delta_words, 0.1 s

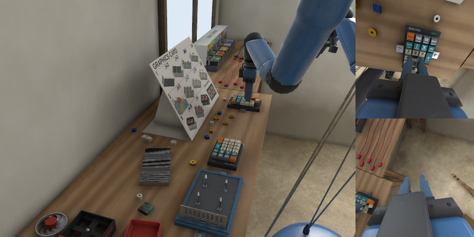R 599 372 1317, -10 82 56, 98 0 18, 28. L 298 506 1174, 0 100 0, 33 0 94, 17. Base. Camera 564, 0 47 88, 100 0 0

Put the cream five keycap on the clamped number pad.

R right 0 L left 1 down 3 near 1 close 5
